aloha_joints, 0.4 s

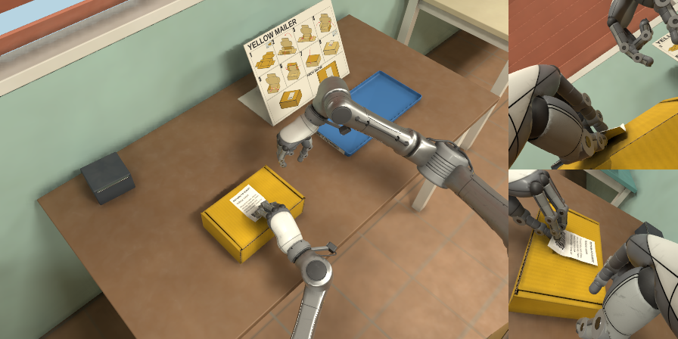R joints 66 37 -30 79 81 -85 -23, 755 -147 936, 0 0 -100, 38 93 0, 20, tips 14 25 134, 16 76 135, 7 47 80, -11 44 71. L joints 34 18 -49 100 -45 -56 74, 708 0 883, 82 -11 -56, -56 7 -83, 0, tips 17 -42 134, 25 -56 135, 6 -55 134, -11 -50 131. Torso joints 593. Base. Camera 264 460 1901, 45 -42 -79, -68 -73 0
[0.596, 0.311, -0.859, 1.747, -0.783, -0.975, 1.296, 0.00, 0.017, -0.042, 0.134, 0.025, -0.056, 0.135, 0.006, -0.055, 0.134, -0.011, -0.050, 0.131, 1.154, 0.650, -0.532, 1.382, 1.421, -1.487, -0.408, 0.20, 0.014, 0.025, 0.134, 0.016, 0.076, 0.135, 0.007, 0.047, 0.080, -0.011, 0.044, 0.071, 0.593, 0.000, 0.000, 0.000]

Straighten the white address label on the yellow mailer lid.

[0.596, 0.311, -0.858, 1.747, -0.782, -0.974, 1.296, 0.00, 0.012, -0.052, 0.130, 0.024, -0.050, 0.133, 0.006, -0.053, 0.134, -0.011, -0.049, 0.130, 1.197, 0.559, -0.576, 1.301, 1.372, -1.446, -0.399, 0.20, 0.014, 0.025, 0.134, 0.016, 0.077, 0.136, 0.007, 0.047, 0.080, -0.011, 0.044, 0.071, 0.593, 0.000, 0.000, 0.000]
